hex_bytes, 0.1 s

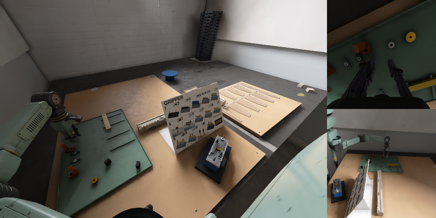R -491 510 396, 2 100 0, -15 0 99, 34. Base. Camera 574, 0 62 79, 100 0 0

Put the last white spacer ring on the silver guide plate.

89986382E7FB818850B67800800800
